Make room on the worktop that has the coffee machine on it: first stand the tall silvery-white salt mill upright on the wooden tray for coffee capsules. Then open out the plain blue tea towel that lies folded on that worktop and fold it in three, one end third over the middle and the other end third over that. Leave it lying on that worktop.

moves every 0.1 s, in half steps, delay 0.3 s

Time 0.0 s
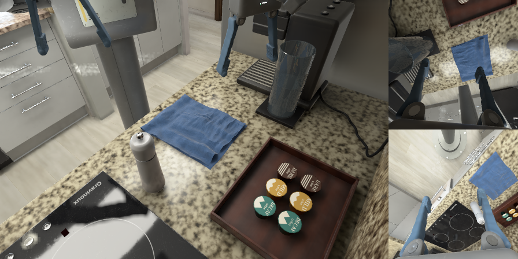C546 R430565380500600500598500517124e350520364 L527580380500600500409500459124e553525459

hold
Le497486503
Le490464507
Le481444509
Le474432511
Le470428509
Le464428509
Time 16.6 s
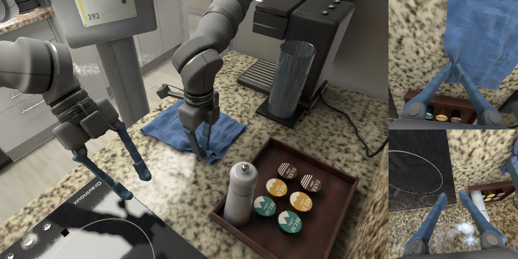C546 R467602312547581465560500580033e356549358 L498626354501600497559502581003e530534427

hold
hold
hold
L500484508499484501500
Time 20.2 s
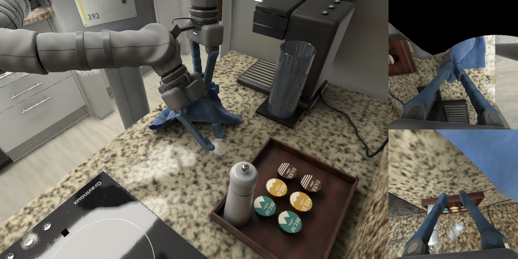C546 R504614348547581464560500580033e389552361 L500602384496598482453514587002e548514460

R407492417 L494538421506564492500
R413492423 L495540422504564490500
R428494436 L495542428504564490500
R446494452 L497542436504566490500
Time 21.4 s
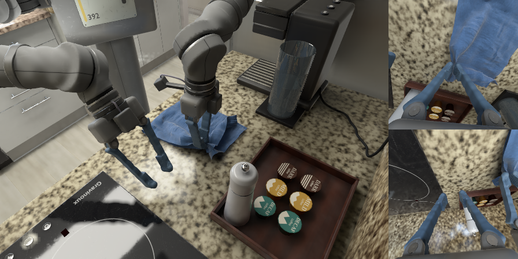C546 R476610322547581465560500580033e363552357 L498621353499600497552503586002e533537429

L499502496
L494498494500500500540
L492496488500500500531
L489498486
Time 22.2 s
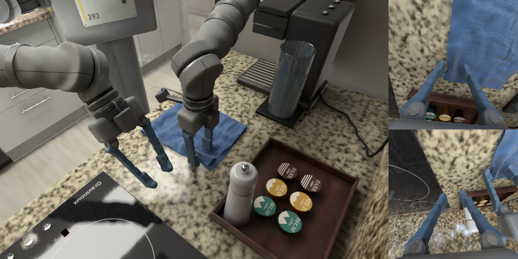C546 R476610322547581465560500580033e363552357 L497627350500600497558502581045e530542426

hold
hold
hold
Le492478497
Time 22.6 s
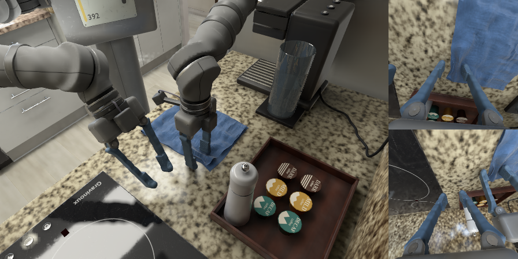C546 R476610322547581465560500580033e363552357 L496627348500600497558502581045e528543424

Le485460495
Le476446492
Le472444494
Le470448492
hold
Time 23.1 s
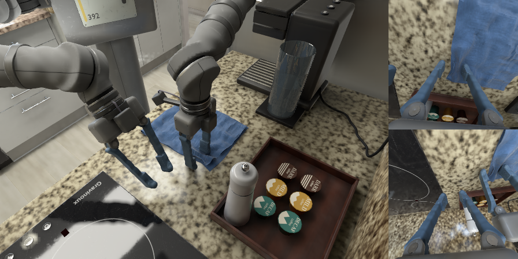C546 R476610322547581465560500580033e363552357 L496627348500600497558502581045e527540424

hold
hold
hold
L500498503497500503491
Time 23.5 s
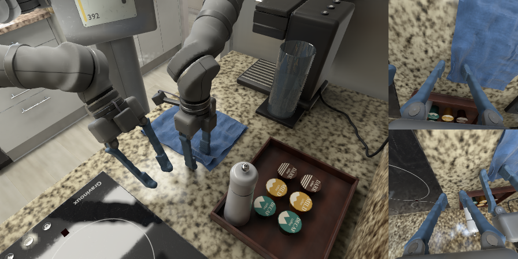C546 R476610322547581465560500580033e363552357 L496627348500600497558502581045e523532423

L501498504496500504483
L505498509e528504518
L507500510497500503482e526508516
L510502513e524508513
L508502512500500500492
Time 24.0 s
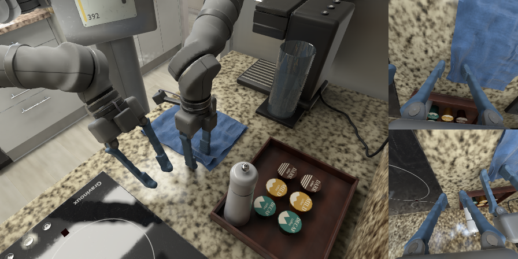C546 R476610322547581465560500580033e363552357 L496627348499600496558504581028e525531424

L508500512
L507500510500500500494
L508502512500500500488
L507502510
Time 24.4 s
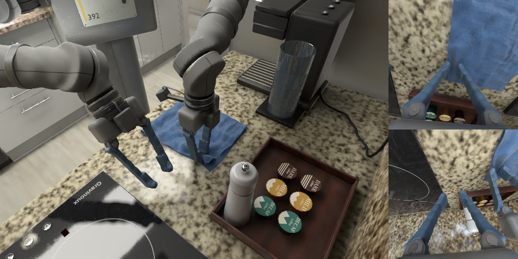C546 R476610322547581465560500580033e363552357 L497627350498600495558505581012e527532426

L508504512
L508504512
hold
L504500504
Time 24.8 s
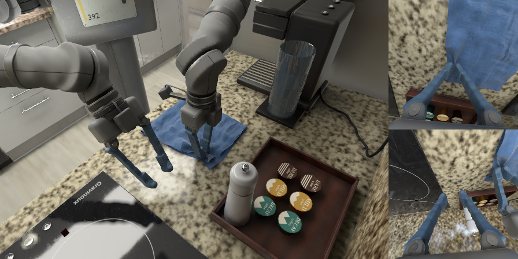C546 R476610322547581465560500580033e363552357 L499627352498600495558505581001e529532428

L500486503
L499472501
L497462506
L496462507
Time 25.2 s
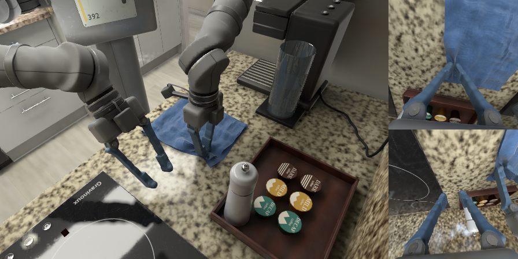C546 R476610322547581465560500580033e363552357 L500628353498600495558505581001e530532428

L496472507
hold
hold
hold
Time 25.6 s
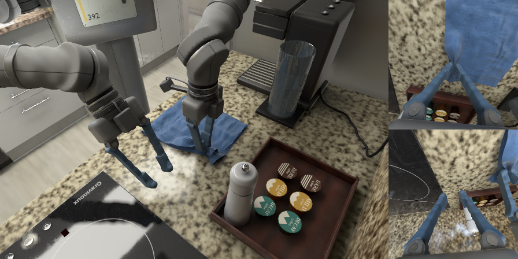C546 R476610322547581465560500580033e363552357 L499622354498600495558505581001e531528430

R508504506518512499497
R515510513540524495493
R525516520561536494500
R528518526574544493494
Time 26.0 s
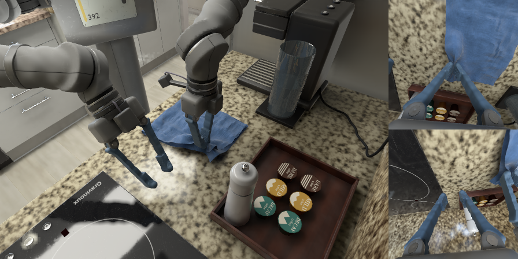C546 R476610323547581465561498579033e363552357 L499621354498600495558505581001e531528430

R529518528579548494500
R530518529581548492496 L500500500497502500500
R532518528581548492500 L501508499493512498500
R533516529581548492496 L500516497487524498500
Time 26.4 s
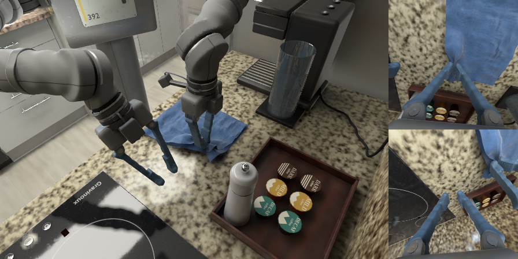C546 R480612326544588484575474561022e369554358 L499621354498600495558505581001e531528430

R535514528581550492500 L500524497482534498500e526514519
R535514528581550492497 L499528496479540498500
R533514526581550492500 L500526494479540498500
R533514526581548492497 L500522497482536498500
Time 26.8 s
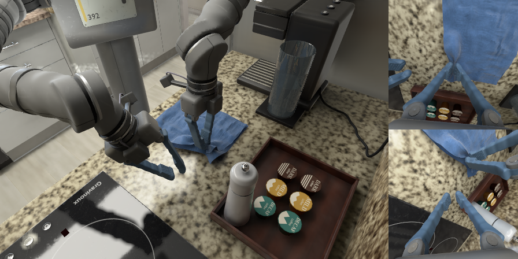C546 R485615330547587513585451520014e378560359 L499622354499600491564508576001e532528431

R533514523579548491500 L500514497487524498500
R533514523579550491500
R535514522581550492500
R533512521579548494494
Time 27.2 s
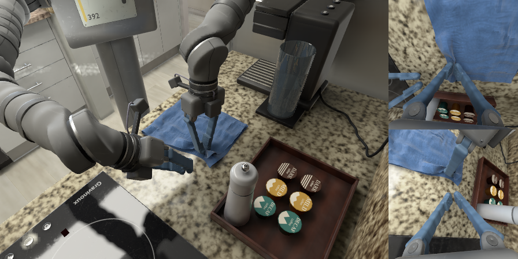C546 R491617335559571538580451467006e387570362 L499626354497598480580515558001e538532435

R531510518571544493500
R526508516560536493500
R515506510540524495500
hold
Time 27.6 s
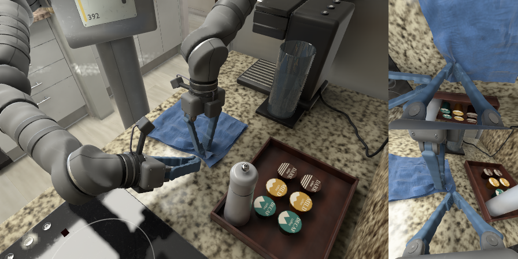C546 R497620339574549547564472428000e388580365 L499627353496598479581515556001e539533436

hold
hold
hold
R513506499
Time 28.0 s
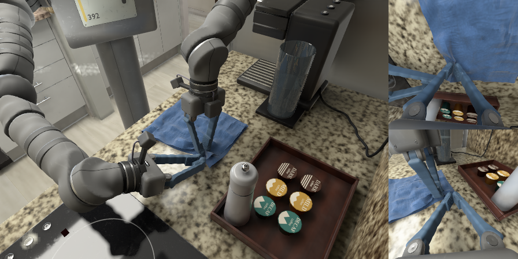C546 R499620340579539546556484418000e387586367 L499627353496598479581515557001e539533436

R524512499
R534516504
R535518508
R529516513
R524514516
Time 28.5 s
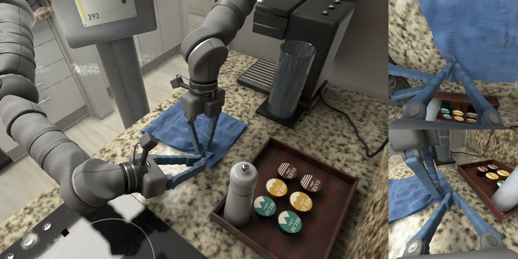C546 R501621340580539546555484418000e391585368 L499627353497598479581515557001e539533436

R514514514
R507516507
R503512503
L500498500
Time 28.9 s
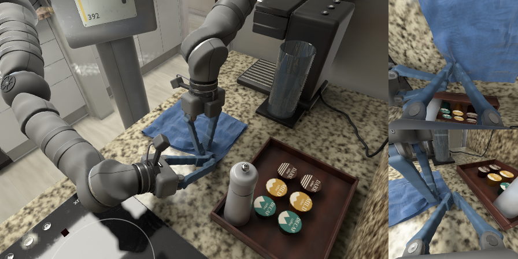C546 R506624342579539546556484418000e395585369 L499627353496598479581515557001e539533436

R500506500 L501490504
L500482508
L501474513
L500470514
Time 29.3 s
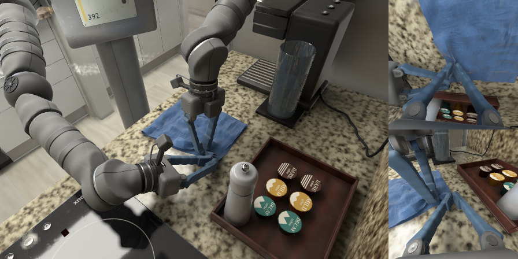C546 R506625343580539546555484418000e395586370 L499627354496598479581515557001e539533436

L500470514
L500468514
L500470514
L501472513
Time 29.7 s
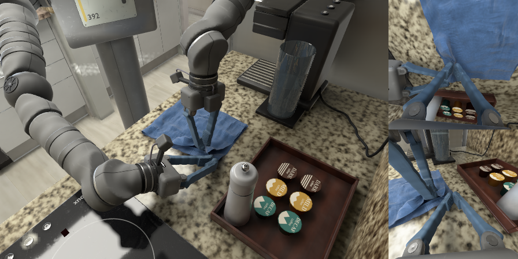C546 R506625343580539546555484418000e395586370 L499623356497598478581515556001e540530438

L500480508
hold
hold
hold
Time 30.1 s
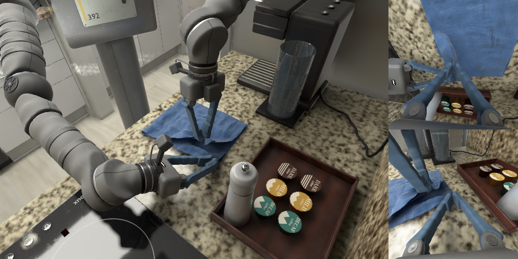C546 R506625343580539546555484418000e395586370 L499618358497598478581515556001e541527441

L500490511503488503500e496480504
R500504500496500501500 L498478521506472506500
R496498498480490502500 L498466532511458509500
R494490497460478505500 L499462540514448512500
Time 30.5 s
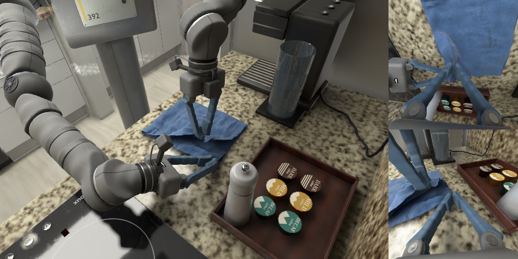C546 R506625343580539546555484418000e395586370 L499617358496598479581515557001e541527441

R490480496442464506500 L500462544517442512500
R490470496428456505500 L502464548517440512500
R487466495422452508500 L501468554517440512500e508470528
R486466494418450509500 L503470558515440513500e517480536
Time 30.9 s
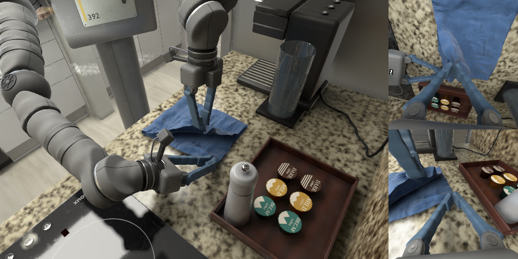C546 R506624342574548546563472428000e396582368 L499611364496599484561515578001e540519444

R486464497418450509500 L503472564515440513500e527494540
R487466498418450509500e483438483 L505472567515440513500e529496545
R487470501419450508500 L504474565517440512500e531504545
R491476503419450508510 L504476562517442512500e529500545
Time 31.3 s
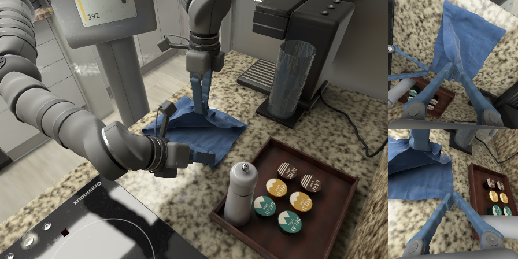C546 R504618342560571537580450467000e396570365 L499606374493599490530511595001e542515449

R497484506419450508509 L503480555515448510500e522498540
R501494507419452508517 L503484547512456510500e519498534
R507504513421452509500 L502490528508472506500e512500522
R512512516421452509527
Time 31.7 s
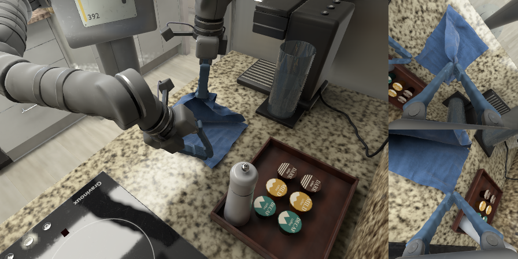C546 R502614342550585519585448509000e393563363 L500602383489599495501505600001e546515455

R517518517419450508500
R518522516421452506512 L499500501501498501500
R518520516429456507500
R517516515442462506500 L500500500
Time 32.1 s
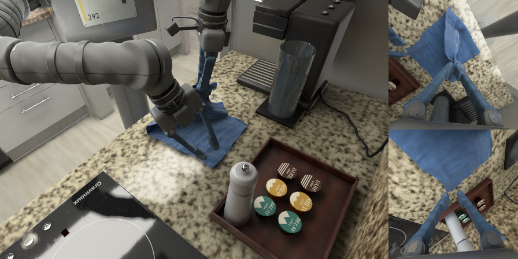C546 R503615344544589491578467552027e392556362 L500600388487599498485500599001e549515460

R511510512462476503500
R506504506480488502500
R501502501
hold
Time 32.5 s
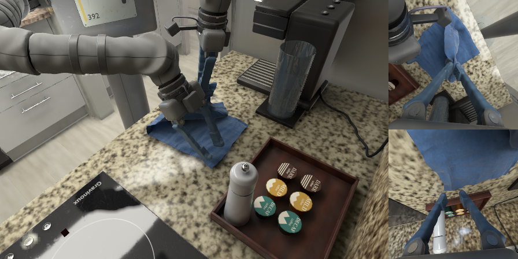C546 R506618346546583468563495578033e393551362 L500600388486599498485500599001e549515460

hold
hold
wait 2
R506514500
R511526500
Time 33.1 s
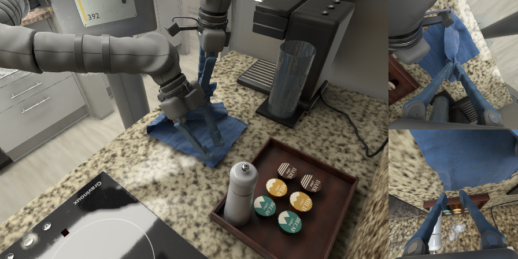C546 R507619347547581464560500580033e394551362 L500600388486599498485500599001e549515460

R513536499
R510534499
R506530500
R503526500500500500494
R503520500
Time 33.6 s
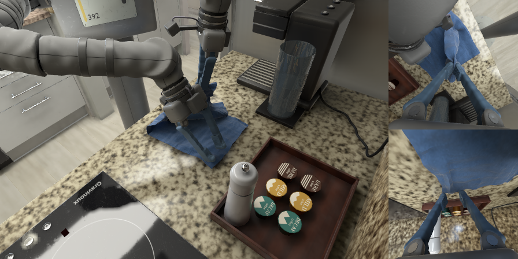C546 R508623347547581465560500580033e396553363 L500600388486599498485500599001e549515460

R503510500500500500488
R503508503500500500500
R503508503500500500490
R503508503500500500490
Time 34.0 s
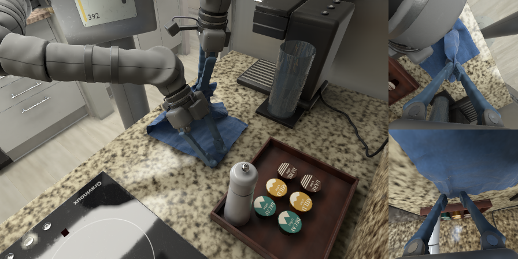C546 R509626347547581464560500580033e397555364 L500600388486599498485500599001e549515460

R503510503500500500490
R504510504500500500490
R504512504500500500490
R504512504501500501490
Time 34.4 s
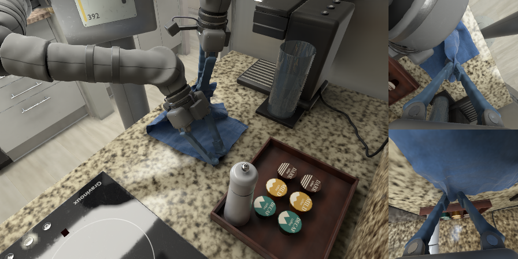C546 R509626347547581464560500580023e397555364 L500600388486599498485500599001e549515460

R501510501501500501494
R501510501501500501495
R500508500500500500494
R499496501501500499495e496504498
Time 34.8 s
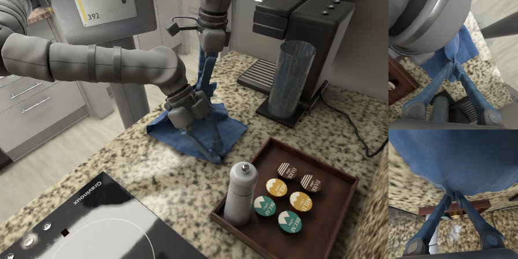C546 R510626347547581464560501580011e398555364 L500600388486599498485500599001e549515460

R497482503e492496497
R494466503e490484496
R493454501500500500500e490474496
R489454503
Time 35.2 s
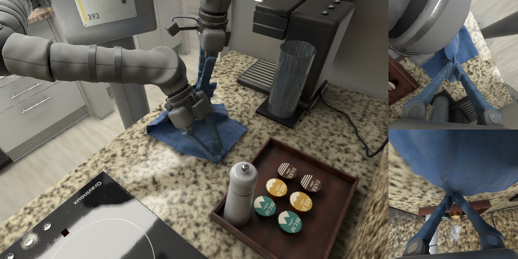C546 R510627347547581464560501580002e398556364 L500600388486599498485500599001e549515460

R484464504
R487478504
hold
hold
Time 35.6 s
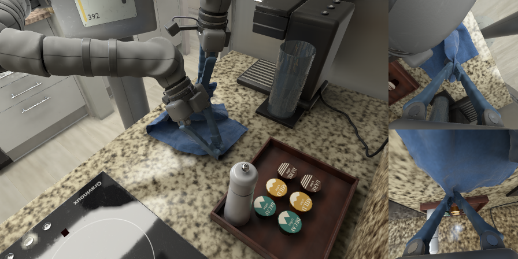C546 R509621348547581464560500580002e396553363 L500600388486599498485500599001e549515460

hold
hold
R484484498506508500500 L498492507500496497500
R468464498513518502500 L497482514499494493500
R442438494523530503500 L494468522500490489500
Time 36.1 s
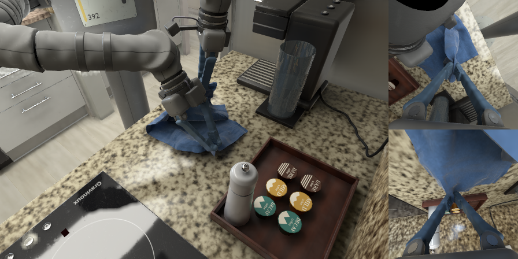C546 R507618348547581464560500580002e395550363 L500600388486599498485500599001e549515460

R424418492528538504500 L492458530502488484500
R411406494534546504500 L492450535503488483500
R404400492537548504500 L489446538502486482500
R400400493538550505500 L491446539502486482500e474448519
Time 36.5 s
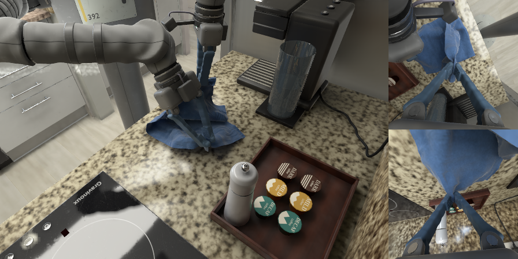C546 R501612348543584466569495573002e392547362 L499597390490599497481501598001e548512461

R397400493538550505500 L491448539502486482500e477456516
R391408493539552507500 L489452541502486482500e477458516
R387414494541554505500 L489456544503486480500
R379428491541556505500 L487462548503484480500
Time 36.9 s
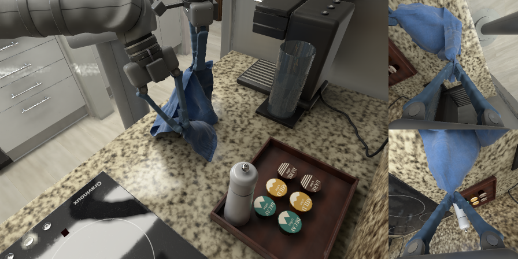C546 R486596346533591473585484550002e382537361 L498588396500600497474503596001e544503464

R371440493541556505500 L486470552502484479500
R364458491542556507500e405494502 L485480553500484480500
R362472491542554507500 L486488555502484479500
R357486489541554505500 L486496555503484480500e464464506
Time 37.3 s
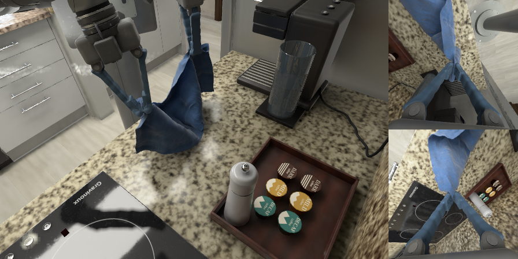C546 R464581345524596487597478513002e366528361 L496581404513599499465506594001e538494468

R359498491541552505500 L484502556503486480500e472476499
R362504491538552505500 L484504556502486482500
R373512491535548505500 L489510552503486483500
R408526493530540505500 L507524545515484483500
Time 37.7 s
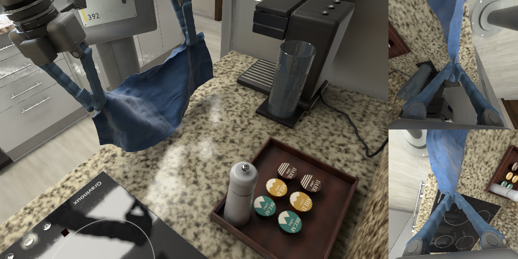C546 R444577343520598501596481482002e354529361 L494579412523597501459509591001e533488469

R452544496523530503500 L527542537529482481500
R506564497514518503500 L550562524543480481500
R544576497 L565574513551480481500e481548393
R565582493 L571580502546484484500e507574397
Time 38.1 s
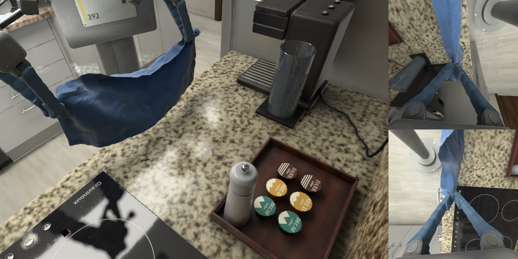C546 R425580342520597515588489455002e337533364 L493582421532594507453510588001e528484468

R572582486 L571580490536488488500e532592415
R568580476 L567578480e547594442
R566578468 L564574472e552588462
R563578462 L562574466501500499500e559592477
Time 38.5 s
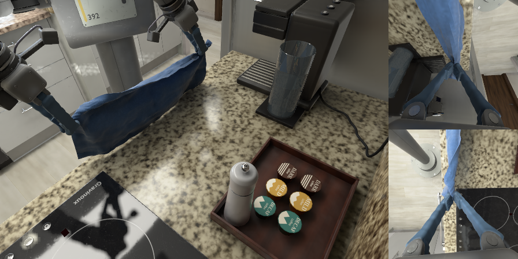C546 R433593341520596519586492450002e343540361 L504595423539584537443491582001e526494450

R562578461 L559572463e553590483
R562576461 L559572463e544584486
R563576459 L559572463e543584490
R563576459 L560570462e541588494
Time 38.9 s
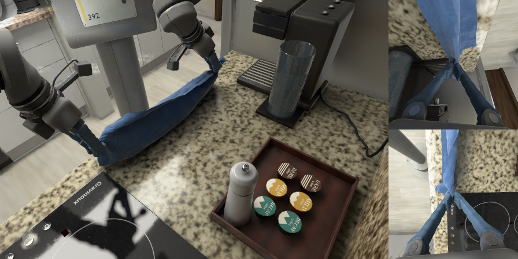C546 R442605336520596519586492449002e352545359 L513606418540582541442488581001e532505445

R560574459 L558568462e536584494
R552564465 L550560466
R540552473 L539548474
R527532482 L526530484
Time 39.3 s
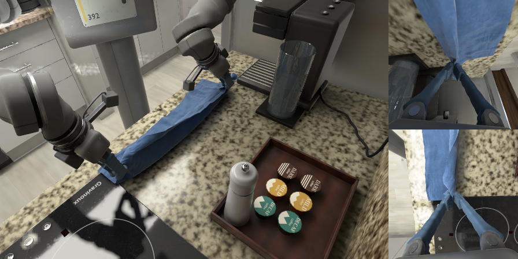C546 R454619329520596519586492450002e368553357 L524619411540582541442488581001e541523442

hold
hold
hold
hold
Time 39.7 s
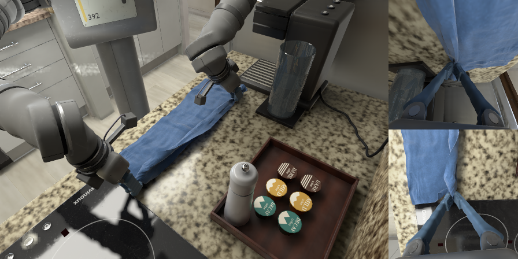C546 R459626325520596519586492450002e376556358 L529625408540582541442488581001e543529442

hold
hold
hold
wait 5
R514500489 L503502497
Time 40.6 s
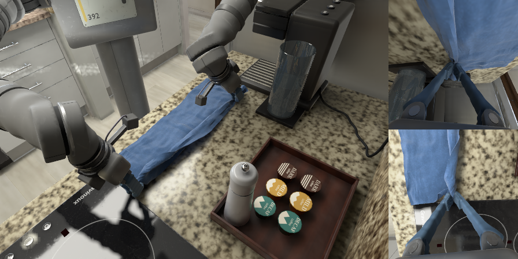C546 R460626325520596518586492449002e376557358 L530625408540582540442489581001e543529442

R529502478 L506502494
R542502471 L509504492
R542502471 L509504492
R529502478
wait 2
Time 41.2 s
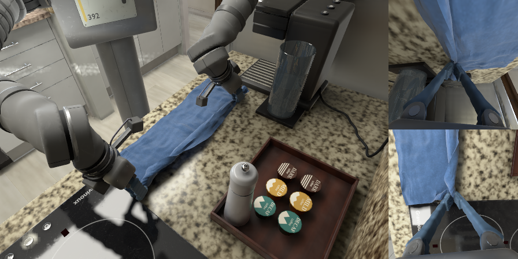C546 R463626322520596518586492449002e383557359 L530626407540582540442489581001e543530441

hold
hold
hold
L501500501500500500525
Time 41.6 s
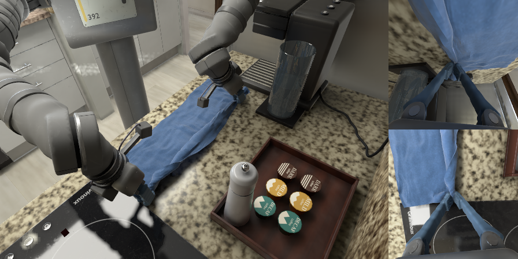C546 R467626320520596518586492450002e390557361 L531626406540582540442489581001e543530441

L501498501
hold
L500496500
hold
L502496496
L509498480
